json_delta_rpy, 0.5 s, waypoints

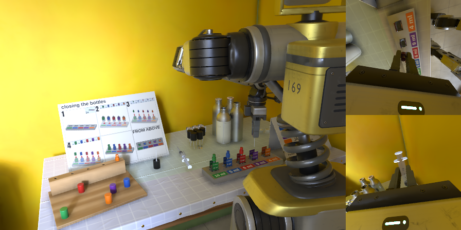R 539 -291 1045, 100 0 -2, 0 -100 0, 15. L 386 -42 885, 0 0 -100, -98 18 0, 15. Base. Camera -532 367 1293, 94 -9 -31, -11 -99 -4

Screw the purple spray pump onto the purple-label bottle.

{"right": {"position": {"x": 0.0, "y": 0.0, "z": 0.1}, "grip": 0.00}, "left": {"position": {"x": 0.2, "y": 0.3, "z": -42.2}, "rotation": {"roll": -0.2, "pitch": -0.1, "yaw": -0.1}, "grip": 0.07}, "base": {"forward": -0.2, "left": 0.0, "turn_left": 0.0}}
